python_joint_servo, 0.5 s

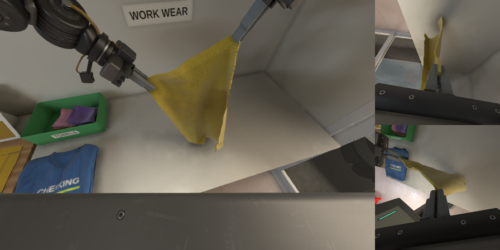R joints 141 34 -101 105 -61 49 -39, 451 -120 546, 4 45 -89, 67 -68 -31, 3. L joints 124 46 -100 126 -46 24 104, 437 114 417, 7 -62 -79, 99 11 0, 4. Torso joints 764. Base. Head 0 56. Camera 122 0 668, 56 0 -83, 0 -100 0
right.servo_j([2.463, 0.587, -1.768, 1.831, -1.057, 0.847, -0.686])
right.gripper.move(0.003)
left.servo_j([2.156, 0.799, -1.739, 2.201, -0.802, 0.420, 1.818])
left.gripper.move(0.004)
torso.move(0.764)
base.move(0.000, 0.000, 0.000)
head.move(-0.001, 0.977)

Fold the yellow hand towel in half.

right.servo_j([2.491, 0.584, -1.828, 1.845, -0.995, 0.892, -1.013])
right.gripper.move(0.006)
left.servo_j([2.308, 0.758, -1.709, 2.186, -0.941, 0.575, 1.896])
left.gripper.move(0.005)
